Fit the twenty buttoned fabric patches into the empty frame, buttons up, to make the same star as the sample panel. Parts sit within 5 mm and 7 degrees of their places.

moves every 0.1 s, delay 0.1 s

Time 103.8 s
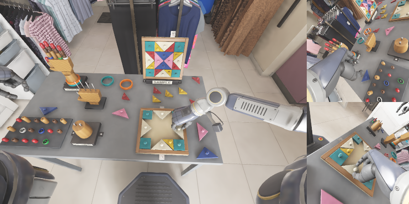C555 R530646310500600500401500489013t515527625i515566626m506543567r490542560l478540554e616574274 L371600327500600500439500421015t515473624i515432625m507456574r490460566l479461559e378586248 E502555

R500490499500501500500m500500503r500499503l500500502
R500482502m500500502r500500502l500500502
R499479514500502500500m500500502r500500502
R496481527500504500500m500500502r500500502
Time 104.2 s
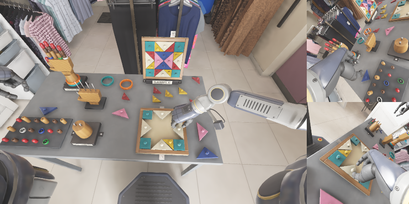C555 R529639313500600500400500490014t515526625i515568626m507543570r490541564l478539558e616571276 L371600327500600500439500421015t515473624i515432625m507456574r490460566l479461559e378586248 E502555

R494488540500506500500m500500502r500500502l500500501e486497522
R492495549501506500500m500500502l501500501e481498527
R492498552501506500500m500500502r500499501e477501528
R492499552500507500500m500501502e475503527
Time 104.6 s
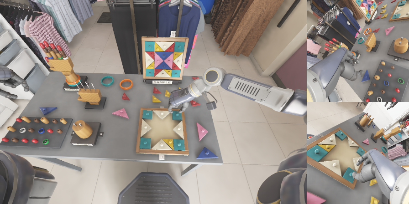C555 R526636334500600500400500499014t515526625i515568626m507543573r490541566l479539559e608570286 L371600327500600499439500421015t515473624i515432625m507456574r490460566l479461559e378586247 E502555

R492500551500507500500e473503526
R492501551501506500500e470504525
R493504550501506500500e468505523
R494508545501506500500e467507521
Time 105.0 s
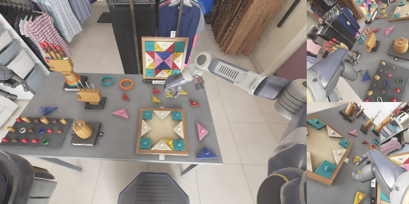C555 R522637357500600499400500509015t515526625i515568626m507544574r490540566l479539559e595572298 L371600327500600500439500421015t515473624i515432625m507456574r490460566l479461559e378586247 E502555

R496513532501505500500e474508514
R498515517501504500500
R500510506
hold
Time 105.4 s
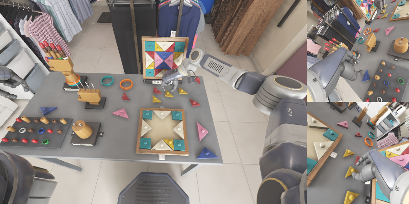C555 R521642366500600499401500515015t515526625i515568626m507544574r490540566l479539559e587575302 L372600327500600499439500421015t515473624i515432625m507456574r490460566l479461559e378586247 E502555

hold
hold
R501505500
R501511500
